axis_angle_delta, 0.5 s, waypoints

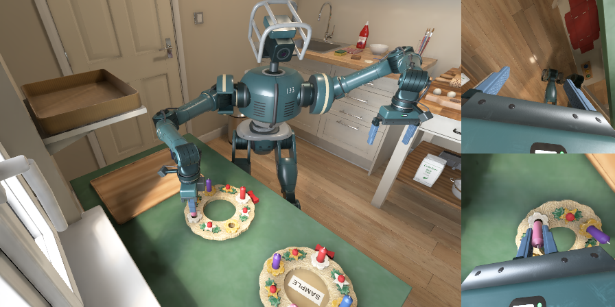R 553 -316 79, 0 0 -100, -100 -3 0, 19. L 408 349 237, 0 0 -100, 0 -100 0, 110. Base. Camera 1138 -190 705, -82 0 -58, 0 100 -1

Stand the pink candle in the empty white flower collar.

right position: -0.1 0.3 -0.5; rotation: 0.63 -0.70 0.33 0.1; gripper: 1.1
left position: 0.0 0.0 0.0
base: 0.0 0.0 0.0
